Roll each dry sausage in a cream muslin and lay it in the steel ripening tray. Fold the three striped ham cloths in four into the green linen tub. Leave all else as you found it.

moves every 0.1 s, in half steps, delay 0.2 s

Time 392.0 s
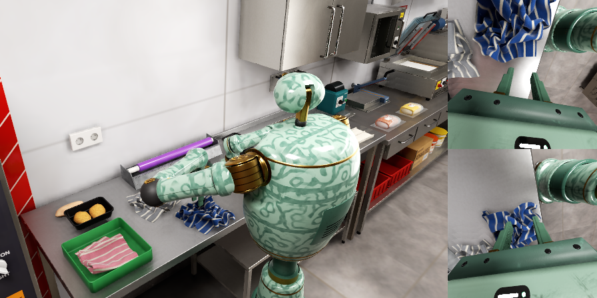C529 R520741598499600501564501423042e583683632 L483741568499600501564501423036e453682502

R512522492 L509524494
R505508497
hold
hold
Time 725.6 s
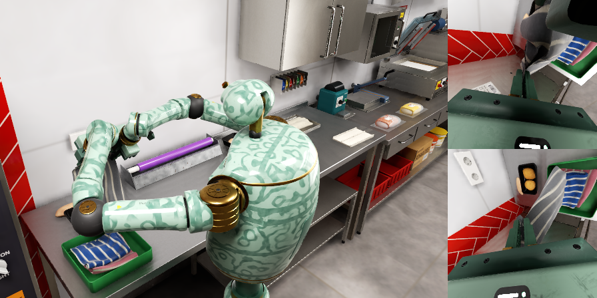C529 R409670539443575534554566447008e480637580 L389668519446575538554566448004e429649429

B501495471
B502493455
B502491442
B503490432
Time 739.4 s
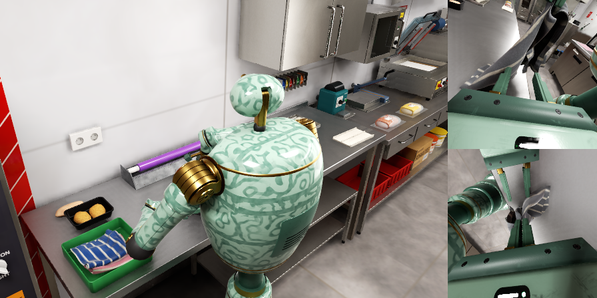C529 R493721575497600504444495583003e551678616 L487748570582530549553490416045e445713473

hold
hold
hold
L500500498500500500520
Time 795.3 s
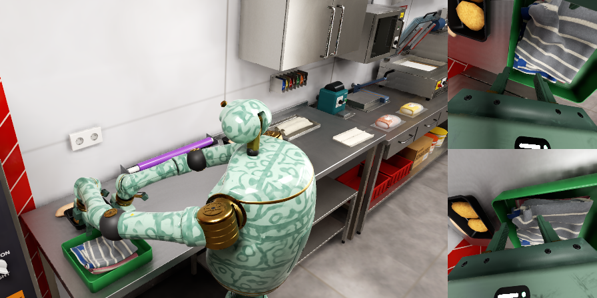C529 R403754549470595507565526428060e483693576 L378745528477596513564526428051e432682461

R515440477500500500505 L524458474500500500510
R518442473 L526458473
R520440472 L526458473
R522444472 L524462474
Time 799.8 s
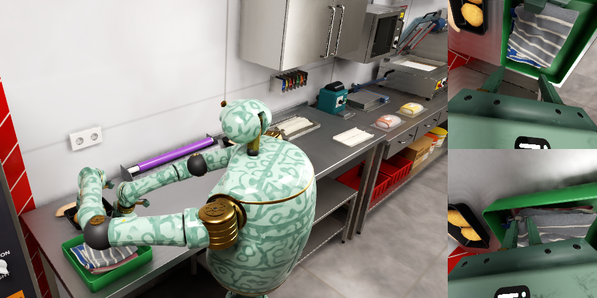C529 R405764549473596509565525428020e484697573 L387729517476596513564526428070e428673443

hold
hold
R500500500
R500500500500500500495
R500500500500500500495
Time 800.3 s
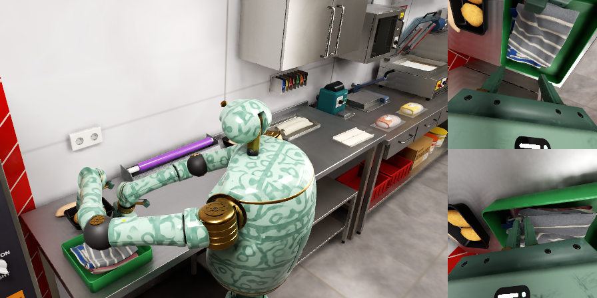C529 R405764548473596509565525428010e484697573 L387729517476596513564526428070e428673443

hold
R502498498
hold
hold
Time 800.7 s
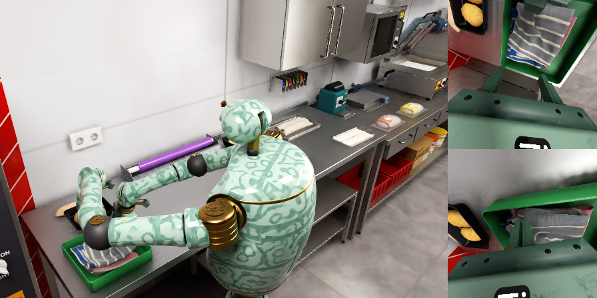C529 R405764549473596509565525428004e484697573 L387729517476596513564526428070e428673443

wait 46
R500494500
R500488500
R500480500e496486509
R500474498e496484509
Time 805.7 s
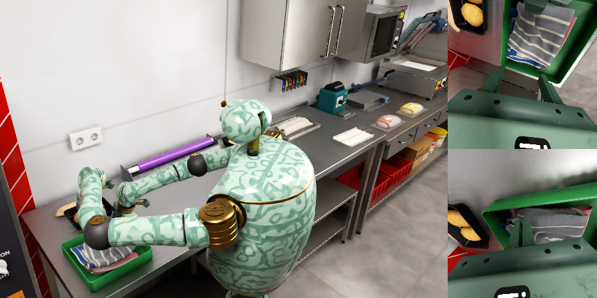C529 R405764548473596509565524428004e484697573 L387729517476596513564526428070e428673443

R503470496e498484512
R503470495
R503472495
R504472493
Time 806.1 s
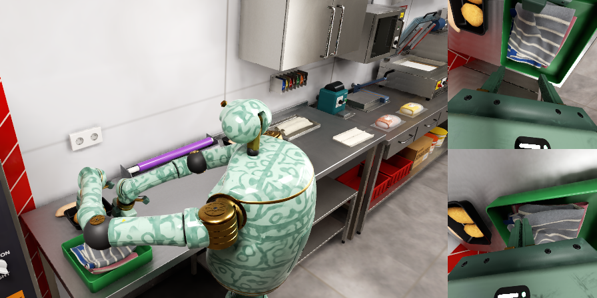C529 R405759548473596509565524428004e484695575 L387729517476596513564526428070e428673443

R503478495
R503484496
R502490498
hold
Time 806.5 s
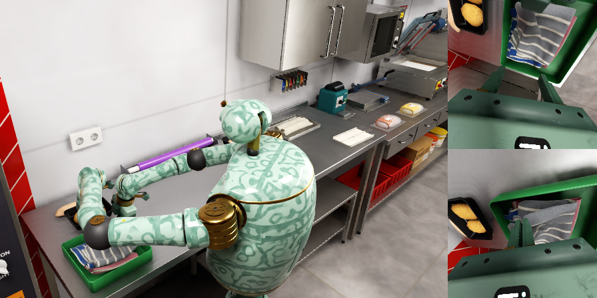C529 R406754547473596509565525428004e483693576 L387729517476596513564526428070e428673443

hold
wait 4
R502500498
R503500495
R504498491
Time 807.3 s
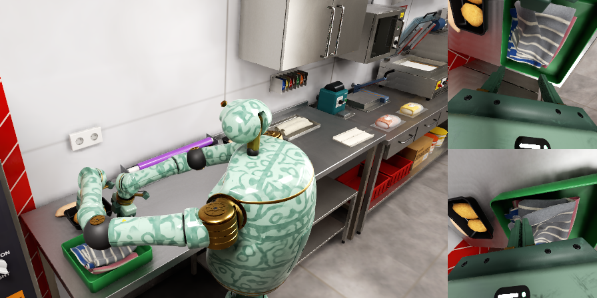C529 R406753547473596509565524428004e483692577 L387729517476596513564526428070e428673443

R507498487
R507500485
R507500487
R505500487
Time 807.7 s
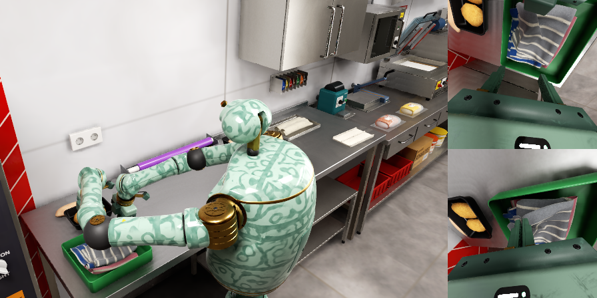C529 R406753545473596509565525428004e483692576 L387729517476596513564526428070e428673443

R505500487
R505502487
R502504488
R502506490498502500500
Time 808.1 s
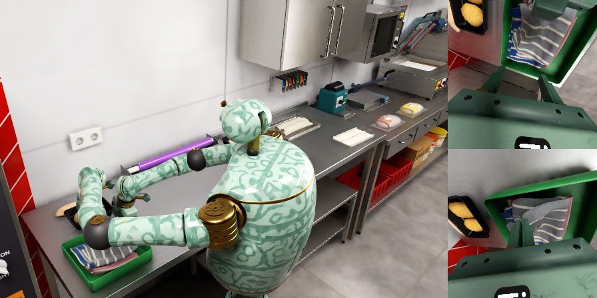C529 R407753542473596509565525428004e483693575 L387729518476596513564526428070e428673443

R502510492
R501512494500500500500
R501512494
R501510494
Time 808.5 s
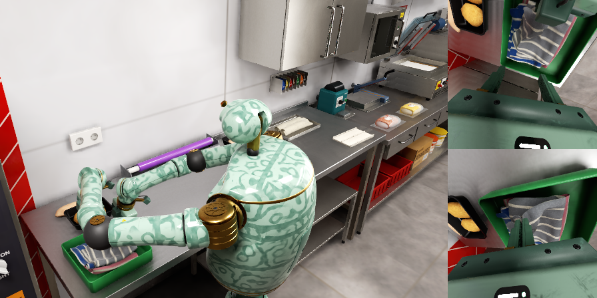C529 R408755540474596508564524427004e483693574 L387729517476596513564526428070e428673443

hold
R502502498
hold
hold
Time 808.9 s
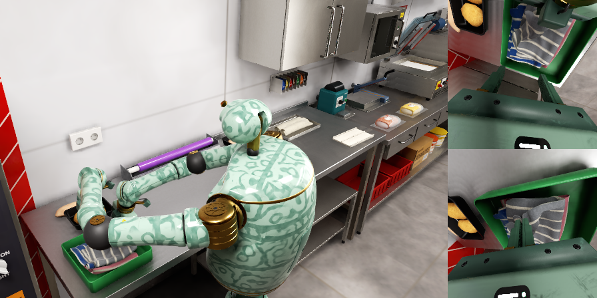C529 R408757539474596509565524428004e483694572 L387729517476596513564526428070e428673443

R500498500
hold
L500500500500500500497
L495508505
L492516511498500500496
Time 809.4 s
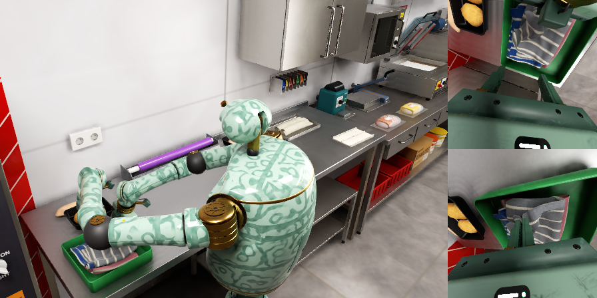C529 R408757539474596509565524428004e483694572 L387729517476596513564526428070e428673443

L488524516
L486528518498500500496
L485530515
L485530515500498502496
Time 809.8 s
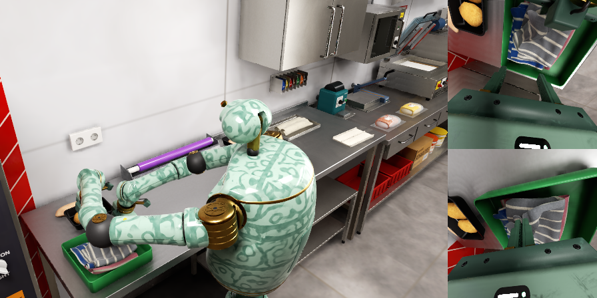C529 R408757539474596509565524428004e483694572 L385733520477596512565525428060e428675446

L487532516
L487534516498500502497
L485532515
L487534516
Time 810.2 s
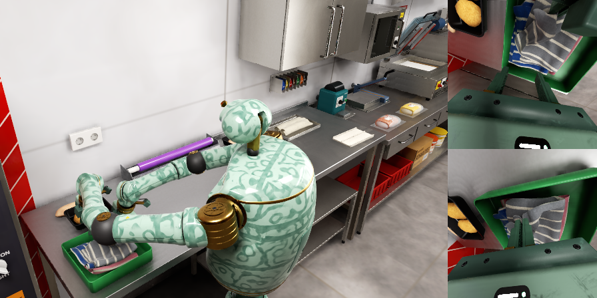C529 R408757539474596509565524428004e483694572 L382740523476597511565524428053e429678452

L487532514
L489530512500498500497
L490528510
L492526509
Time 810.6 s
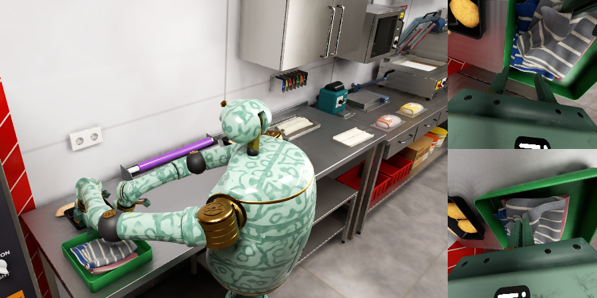C529 R408757539474596509565524428004e483694572 L379747526476597511565524428050e431682459

L495514505
hold
hold
hold
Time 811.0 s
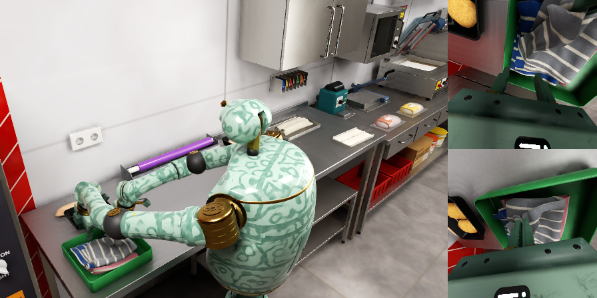C529 R408757539474596509565524428004e483694572 L377751528477597510565523428050e433684465

R499500506 L502500500502502502500
R496500511
R492500517
R490500518 L500498500
R492500519
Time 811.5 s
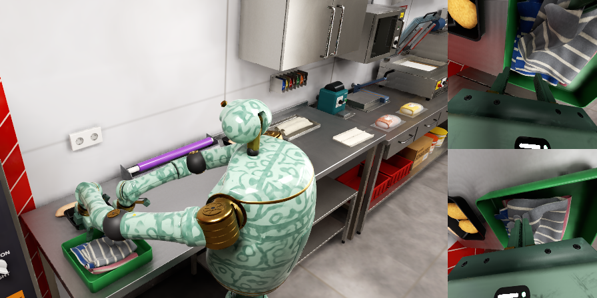C529 R407757541474596508565524428004e483694573 L378751528476596511565525428050e433685464

R493500515500500500508
R496500511
R496500507500500500523 L502498498
R497498505 L503496495
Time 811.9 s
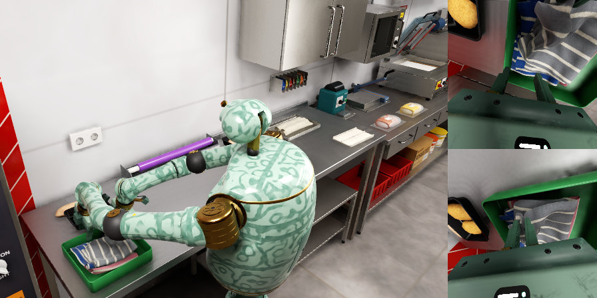C529 R405757544474596508565524428012e483694573 L377751528476596511565525428050e433684464

R497494504500500500520 L506494491500500500503
R500486500 L509490488
R502478500500500500505 L513486484
R507468495 L517482477
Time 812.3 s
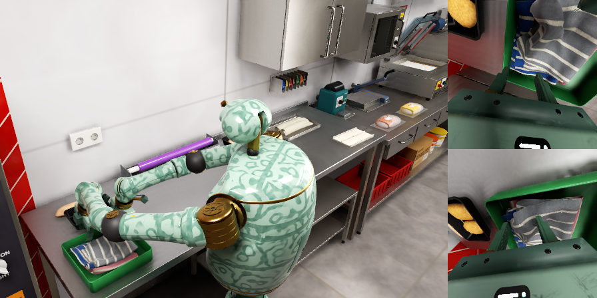C529 R404757545474596508565524428055e482694573 L378751527476596511565525428053e432684462

R512460490 L520480474500500500504
R518456481 L520478472
R522456474 L520478472
R527462471 L517480475
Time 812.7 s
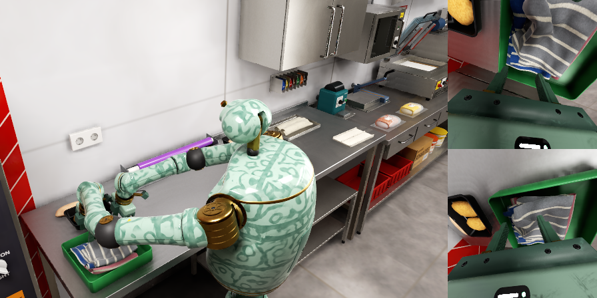C529 R406750544474596508565524428060e482692575 L381747522475596511564525428057e430683454

R526468475 L514484481500500500503
R521478480 L513488486
R513488484 L508492489
R508494489
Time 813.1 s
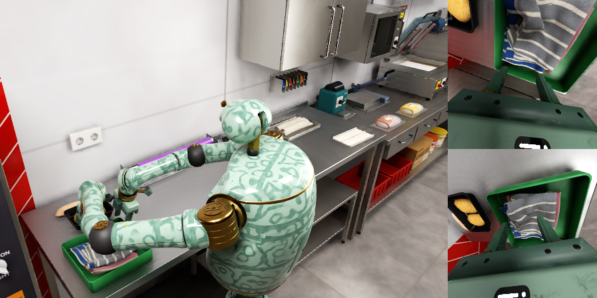C529 R410743539474596508565524428060e482689578 L384743518475596512564525428060e429681446

hold
hold
hold
L500508500498500500487
L496518501494500499471
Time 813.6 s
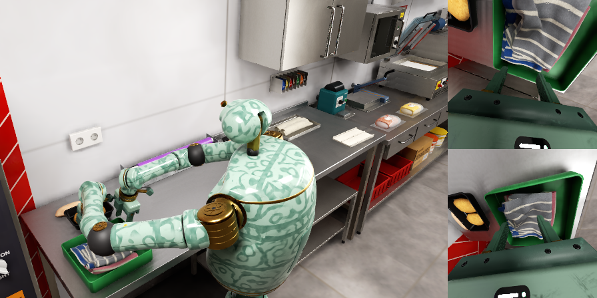C529 R412741537474596508565524428060e482689578 L385743516475596511565525428060e429680444

L494528501492498500500
L493530503492498500482
L494532501492498500500
L494534499492498500487
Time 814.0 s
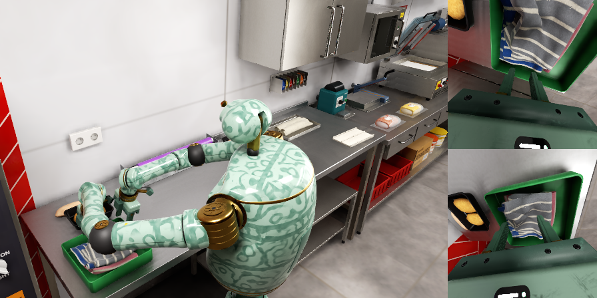C529 R412741537474596508565524428060e482689578 L384746516476597508565523427031e429681447

L496534499491498502500
L496534499493500503500
L498534500496500501500
L496534497
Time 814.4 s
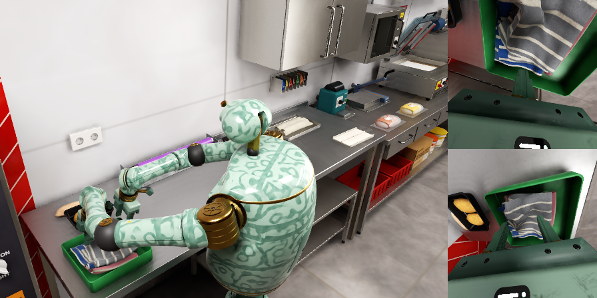C529 R412741537474596508565524428060e482689578 L383753516475597502566518427000e430684453

L498532500
L498530500
L498528500
L500524500
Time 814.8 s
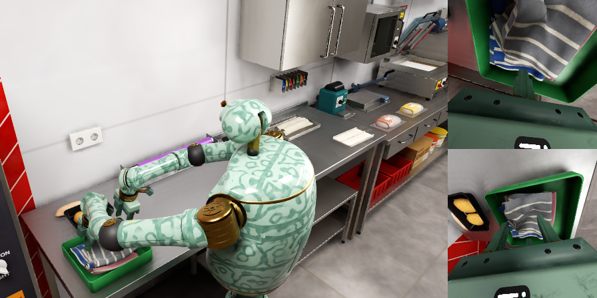C529 R412741537474596508565524428060e482689578 L382760516475597500566517427000e432688456

L502516500
L500504498
hold
hold
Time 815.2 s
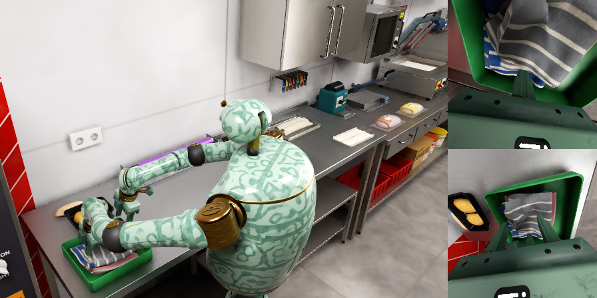C529 R412741537474596508565524428060e482689578 L382766516475597500566517427000e433691458

hold
L502502502
L503504505
L503508505
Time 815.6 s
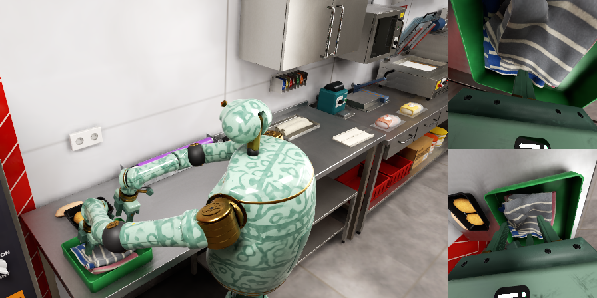C529 R412741537474596508565524428060e482689578 L382766516475597500566517427000e433691458

L503510505
L503510505
L504510503
L502508500
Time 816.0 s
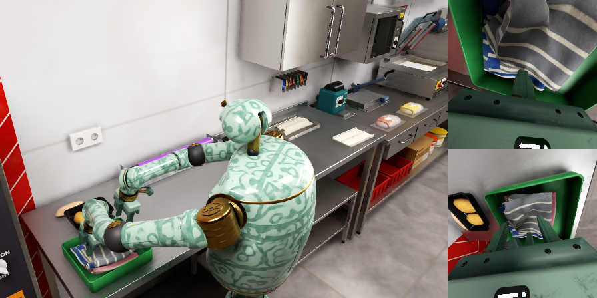C529 R412741537474596508565524428060e482689578 L382768517475597500566517427000e434692459

L500508500
L500508500
L502510500
L502508500
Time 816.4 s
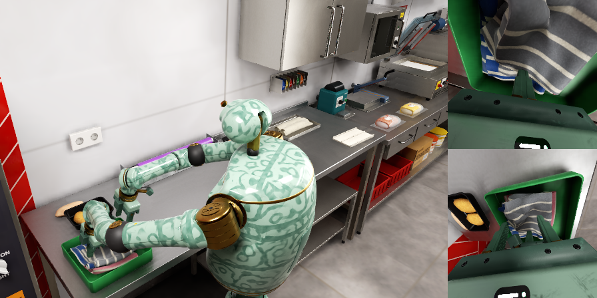C529 R412741537474596508565524428060e482689578 L382770517475597500566517427000e435693460

L500508500
L500508500
L502508500
L502508500
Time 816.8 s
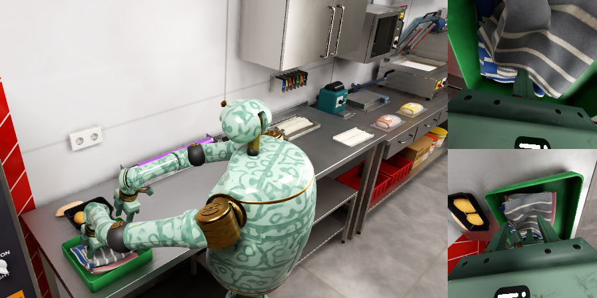C529 R412741537474596508565524428060e482689578 L382772517475597500566517427000e435694461

L500506498
hold
hold
hold
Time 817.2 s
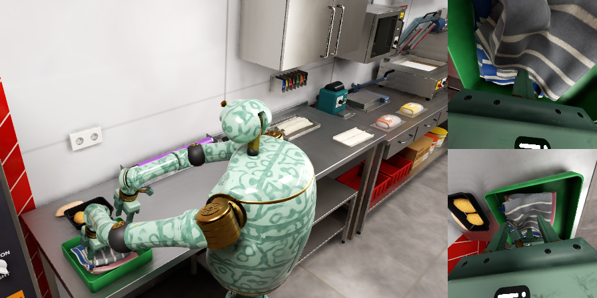C529 R412741537474596508565524428060e482689578 L382773518475597500566517427000e436695462

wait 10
L505500497
L506500493
L506500491
L508500491
L508502491
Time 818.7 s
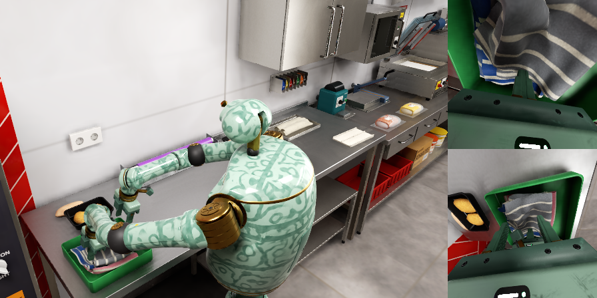C529 R412741537474596508565524428060e482689578 L383773517475597500566517427000e436695461

L506502491
L506500493
L508500491
L508502491
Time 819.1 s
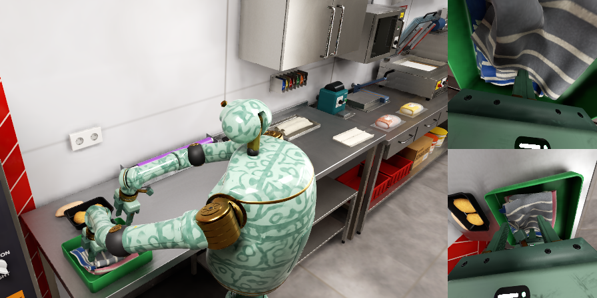C529 R412741537474596508565524428060e482689578 L384773515475597500566517427000e435695458

L506502491
L506500493
L506500491
L506502491
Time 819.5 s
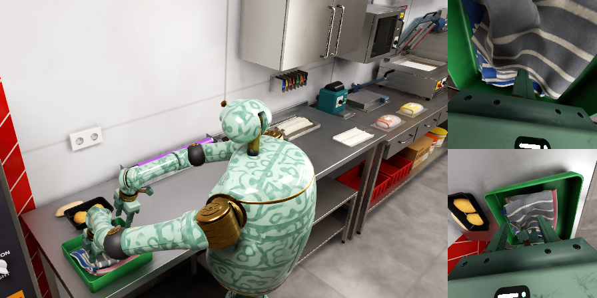C529 R412741537474596508565524428060e482689578 L385773514475597500566517427000e434695455

L506502491
L508500491
L508500491
L506502491
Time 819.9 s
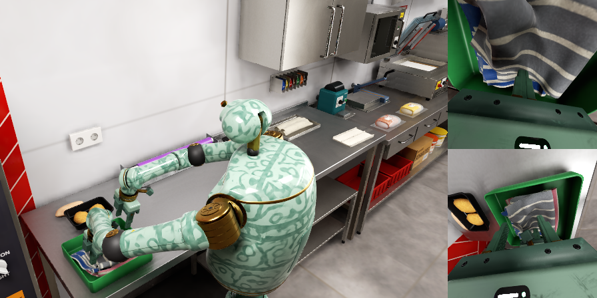C529 R412741537474596508565524428060e482689578 L386773512475597500566517427000e434695453

L506502493
L508502493
L508502491
L506502489
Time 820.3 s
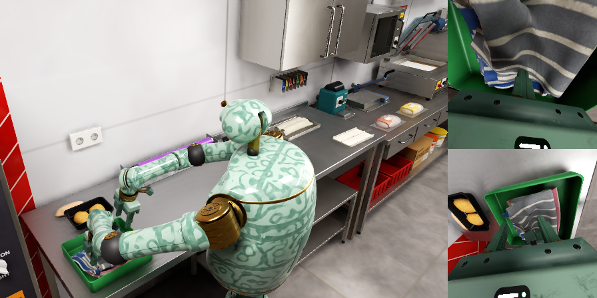C529 R412741537474596508565524428060e482689578 L388773511475597500566517427000e434695450

L506502491
L506502491
L506502491
hold
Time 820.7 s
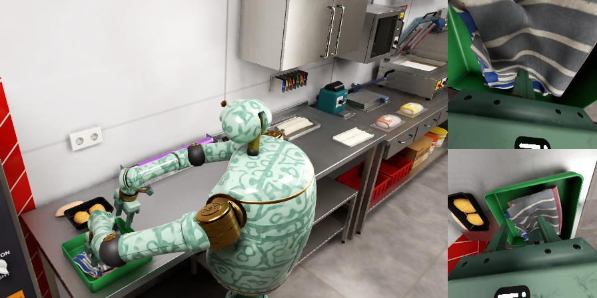C529 R412741537474596508565524428060e482689578 L389773509475597500566517427000e433695448

L503502496
hold
hold
hold
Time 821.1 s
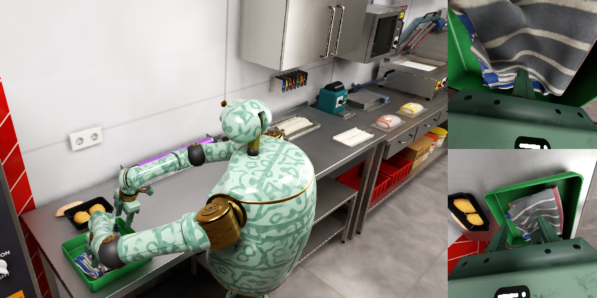C529 R412741537474596508565524428060e482689578 L390773508475597500566517427000e433695447

hold
L500500500
L497500504
L496500507
L494500507
L494500509
L494498509
L494498509
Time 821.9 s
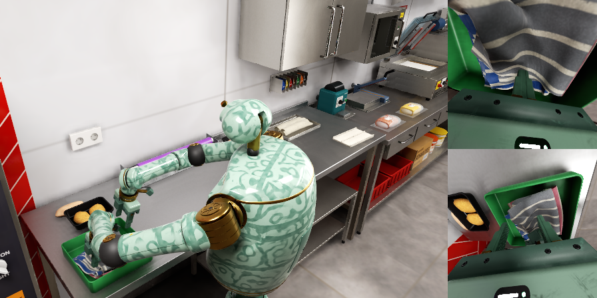C529 R412741537474596508565524428060e482689578 L389773509475597500566517427000e433695448

L494498509
L494500509
L494500507
L494498507
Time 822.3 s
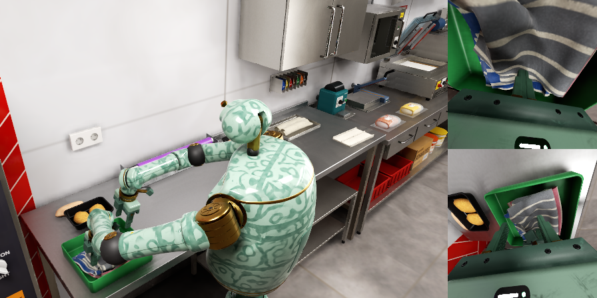C529 R412741537474596508565524428060e482689578 L388773510475597500566517427000e434694450

L494498507
L494500509
L494500507
L494498507
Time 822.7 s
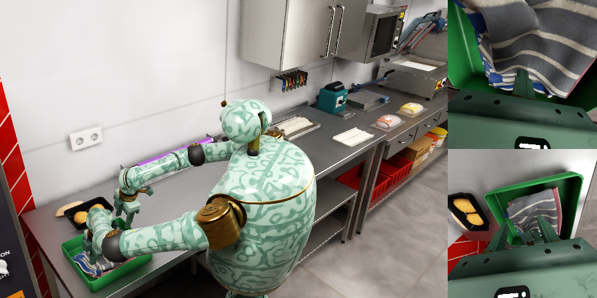C529 R412741537474596508565524428060e482689578 L387773512475597500566517427000e434694453

hold
hold
hold
hold
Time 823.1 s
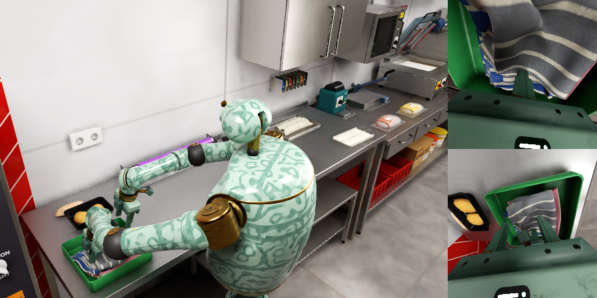C529 R412741537474596508565524428060e482689578 L385773513475597500566517427000e434694455

hold
L502488500
L502478500
L500470500
L502470500500500500510
L502466500502500500507
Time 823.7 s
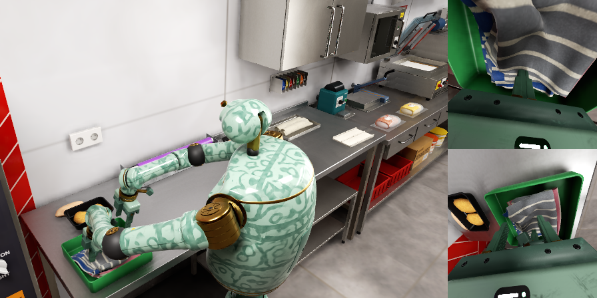C529 R412741537474596508565524428060e482689578 L385771514475597500566517427000e434693454

L502466500502500500505
L502464502504500499500
L501464506504500499519
L500462508506502499500
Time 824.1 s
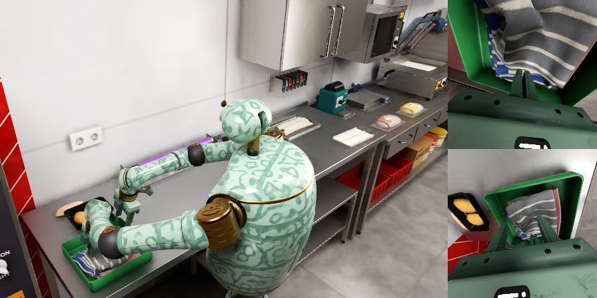C529 R412741537474596508565524428060e482689578 L385764514474597501566518427006e432690451

L500462510506502499510
L500464510506502499500
L500466510504500499508
L498468510504500499500
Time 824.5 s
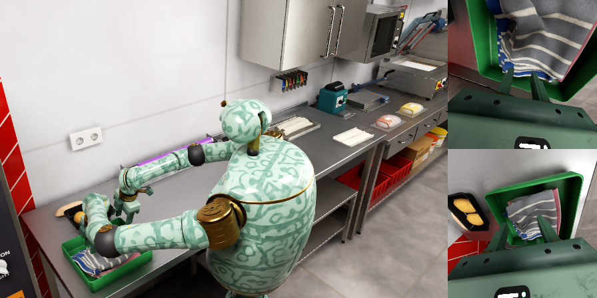C529 R412741537474596508565524428060e482689578 L385757515475597505565520427035e431686449

L498468512506500499507
L499470512506502499500
L500474510504502499500
L501484506
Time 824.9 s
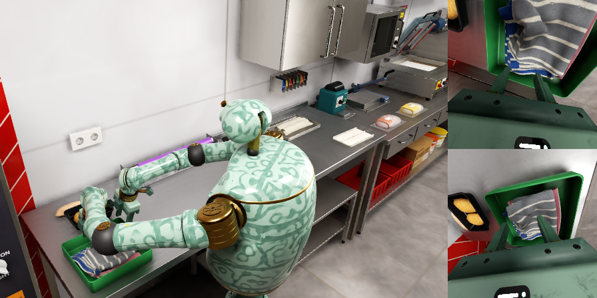C529 R412741537474596508565524428060e482689578 L385750517475597508565523428050e430683448

hold
hold
hold
hold
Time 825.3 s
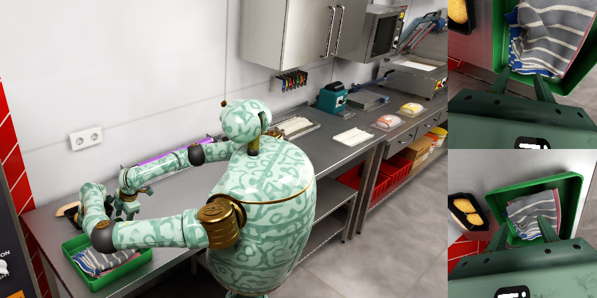C529 R412741537474596508565524428060e482689578 L385746519476596511565524428050e429682448

L498506508
L497514514500500498497
L496520520498500498500
L496520520498500498500
L496524518
L497526516500500498497
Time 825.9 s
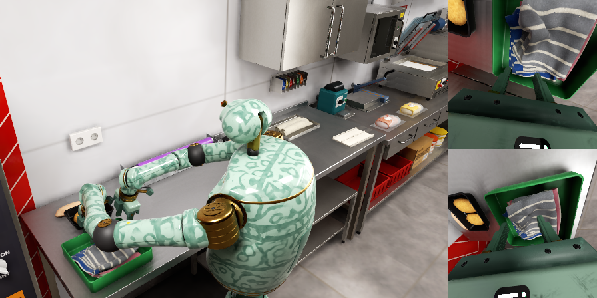C529 R412741537474596508565524428060e482689578 L384748521477597511565523428047e430683452

L499528514498500498500
L498528512498500498500
L500528508
L501528506500500500497
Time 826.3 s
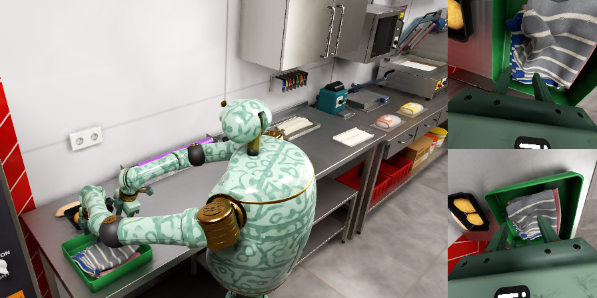C529 R412741537474596508565524428060e482689578 L383755525479597510566521427044e432686459

L499528504
L499528504
L499526504
L502524502502500500495
